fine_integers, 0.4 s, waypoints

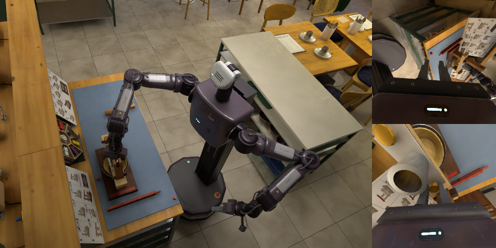R 583 -155 198, 14 14 -98, -70 71 0, 25. L 311 350 210, 42 -58 -69, 64 -35 68, 23. Base. Camera 848 503 1490, -46 -41 -79, -77 62 13
58318,-15500,19816,-11244,27298,1088,2459,31070,34968,20960,20826,10725,1504,2349,0,0,0

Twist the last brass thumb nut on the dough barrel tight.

58321,-15406,19801,-7872,28450,814,3959,31090,34972,20955,20828,10731,1505,2349,-2,-1,-5
